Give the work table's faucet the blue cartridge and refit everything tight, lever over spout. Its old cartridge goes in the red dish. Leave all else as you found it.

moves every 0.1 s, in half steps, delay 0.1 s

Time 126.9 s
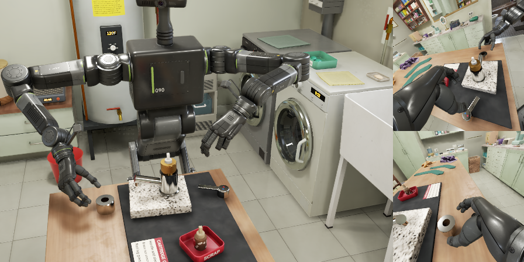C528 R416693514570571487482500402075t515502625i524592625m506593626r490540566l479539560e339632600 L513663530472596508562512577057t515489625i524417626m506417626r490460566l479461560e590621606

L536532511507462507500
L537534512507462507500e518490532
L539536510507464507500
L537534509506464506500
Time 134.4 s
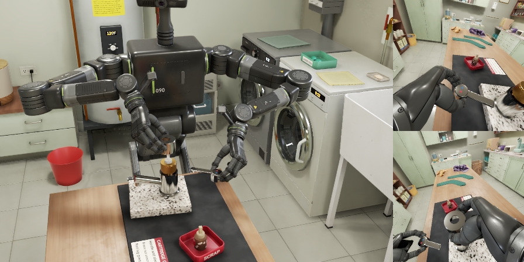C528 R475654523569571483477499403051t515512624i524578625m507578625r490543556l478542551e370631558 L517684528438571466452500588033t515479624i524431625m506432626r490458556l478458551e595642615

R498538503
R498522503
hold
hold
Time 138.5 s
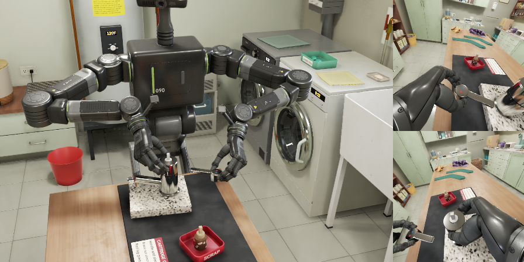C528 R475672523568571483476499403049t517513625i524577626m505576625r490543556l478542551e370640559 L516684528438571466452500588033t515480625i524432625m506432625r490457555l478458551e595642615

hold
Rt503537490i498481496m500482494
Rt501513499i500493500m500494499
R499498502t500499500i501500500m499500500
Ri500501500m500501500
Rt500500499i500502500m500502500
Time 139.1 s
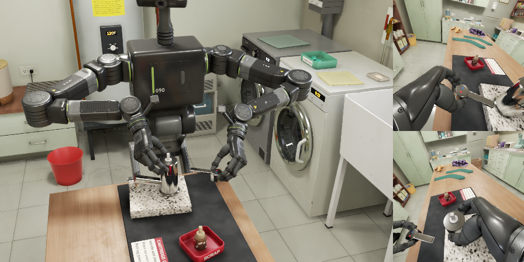C528 R475672523569571483476499403053t516510625i524578626m505577625r490543556l478542551e370640559 L516684528438571466452500588033t515480625i524432625m506432625r490457555l478458551e595642615

Rt500499500i500503500m500502500
Rt500496500i500506500m500505500r500499501l500499501
Rt499492500i500510500m500510500r500500503l500500503
Rt499491500i500512500m501514500r500499505l500499504
Rt499495500i500507500m501509500r500499503l501497504
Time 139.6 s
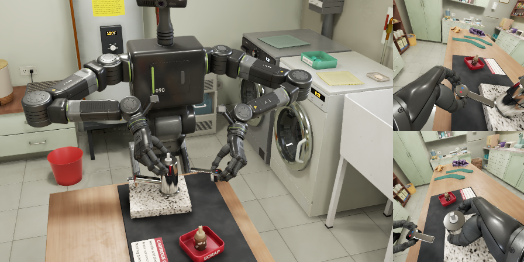C528 R475672523569571483477500403068t516504624i524588626m505586625r490543558l478542553e370640559 L516684528438571466452500588033t515480625i524432625m506432625r490457555l478458551e595642615

Rm501503500r500497504l501498504
R495492504t500501500i499499500r500499504l501499503 L499486502t502480495i499508498
R487482506m500499500r500499505 L499472502
R473464509t500501500r500500502l500500502 L496448502500498500500
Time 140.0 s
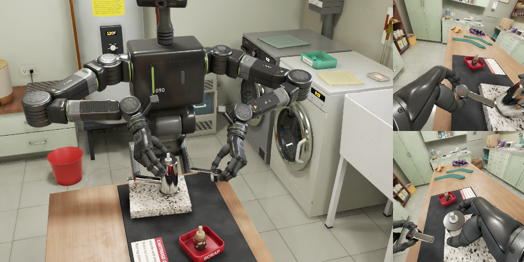C528 R475672523569571483477500403077t515501624i524592626m507592625r490540563l479539558e369640559 L516684528438571466452500588033t515480625i524432625m506432625r490457555l478458551e595642615

R459446512t500498500i500502500m500502500r500500502 L489426503502496501500e497456486
R443438509500496500500 L474410500503490499500
R429440500501494498500 L454406497502484497500
R418460484499488497500 L434412496504480498500
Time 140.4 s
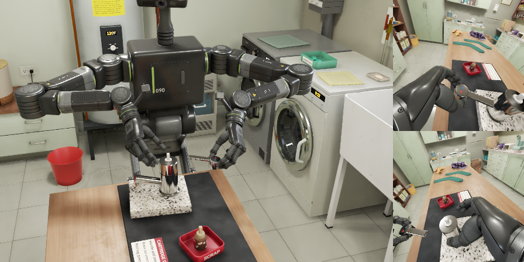C528 R467662525569571484477500403079t515499624i523593626m506594626r490540566l478539559e361635565 L514670528439571465449499586033t516480624i524432625m506432625r490457555l478458551e595634612

R410482470500482496500 L423424494504478498500e433452415
R407494460500478493500 L410444493504476498500e414452408
R408496459500478493500 L401462492501476498500e399464408
R411498461500480493500 L398480493500478500500e390474416
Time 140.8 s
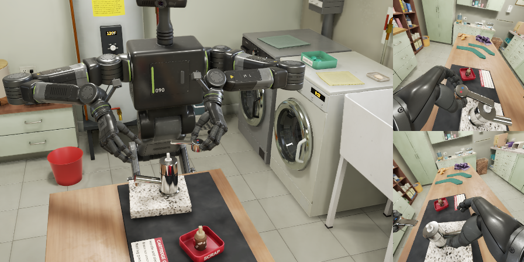C528 R449657520572569492489501401080t515499624i524594626m507594625r490540566l478539560e346631583 L499654526447573457435498576033t516480624i524432625m506432625r490457555l478458551e581624595

R421498464499480494500 L405494493500480500500
R439496473498484496500 L432506495500486500500
R461494483498490496500 L465520499
R483496494 L494518501
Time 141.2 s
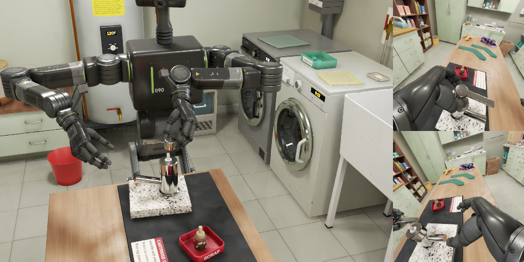C528 R430657512576565503503500400080t515499624i524594626m507594625r490540566l478539560e341630594 L478653524454574450425498566033t516480624i524432625m506433625r490457555l478458551e558622580

R497498501500498500500 L503508502
hold
hold
hold
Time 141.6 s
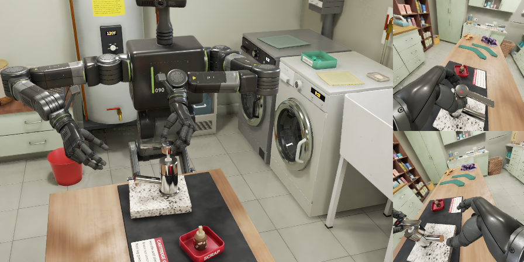C528 R429657511577564504505500400080t515499624i524594626m507594625r490540566l478539560e340630594 L478655524454574450425498566033t516480624i524432625m506433625r490457555l478458551e558623580

hold
L502496504
R507496504
L502496504
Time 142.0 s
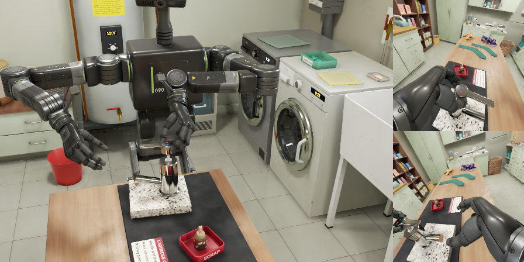C528 R429657511577564504504500400080t515499624i524594626m507594625r490540566l478539560e340630594 L478655524454574450425498566033t516480624i524432625m506433625r490457555l478458551e558623580

hold
hold
L501504503500498496500t501479495
L501512503500498493500
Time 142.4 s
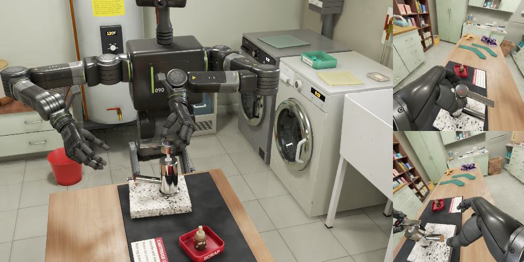C528 R429657511576564504505500400080t515499624i524594626m507594625r490540566l478539560e340630594 L478655524454574450425498566033t516480624i524432625m506433625r490457555l478458551e558623580

L501518503502500494500
L502520504
L502518504500500500500
L502516504e498504499
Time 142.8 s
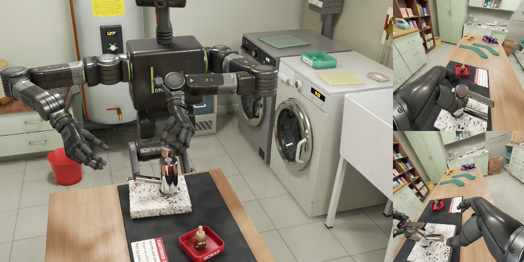C528 R429657511577564504504500400080t515499624i524594626m507594625r490540566l478539560e340630594 L478659524457576451425500566033t516480624i524431625m506432625r490457555l478458551e557624579

L501510503
hold
R501498503
hold
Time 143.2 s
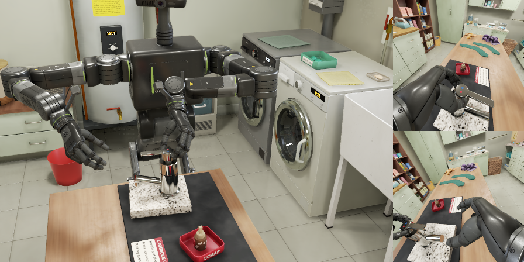C528 R429657511576564504505500400080t515499624i524594626m507594625r490540566l478539560e340630594 L478662524457576451425500566033t516480624i524431625m506432625r490457555l478458551e557625579

Lt500484497i499507499m499509497
Lt500494499i500502500m500503499
Lt500501500i500499500m500499500
Lt500501500
Lt500502500i500498500m500499500
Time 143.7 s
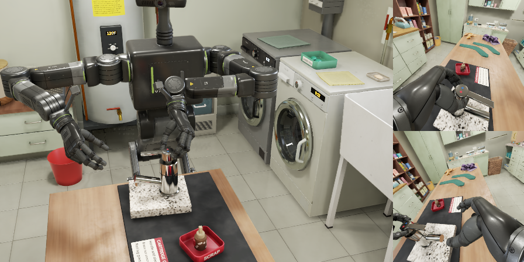C528 R429657511577564504504500400080t515499624i524594626m507594625r490540566l478539560e340630594 L478662524457576451425500566037t516482624i524430625m506430625r490457555l478458551e557625579

Lt500502500i500498500m500498500
Lt500505500i500494500m500493500r500501501l500501501
Lt500506500i500491500m500490500r500501502l501503503
Lt500503500r500501505l500501504
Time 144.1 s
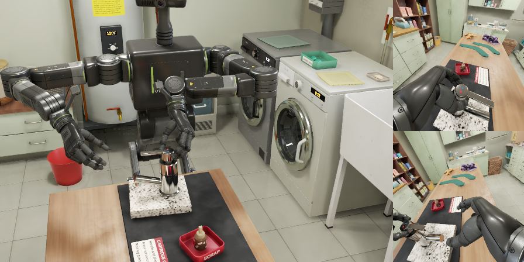C528 R429657511576564504504500400080t515499624i524594626m507594625r490540566l478539560e340630594 L478661524457576451425500566048t516486624i524423625m506423625r490458557l478460552e556625579

Lr500501504l501501503
Lr500501506l501500505
Lr500501505
Lr500501505l500500503
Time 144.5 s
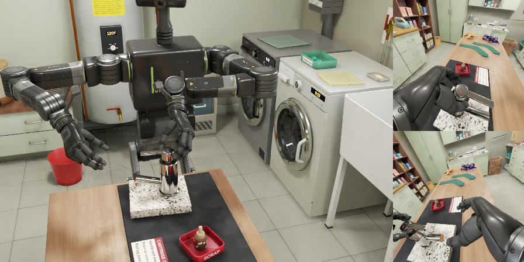C528 R429657511576564504504500400080t515499624i524594626m507594625r490540566l478539560e340630594 L478662524457576451425500566053t515487624i524420625m506420625r490459563l479461557e556625579

Lr500500502l500500502
Lr500500501
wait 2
L502484501505500496500
L502470501511500490500t500497500i499503500m500503500
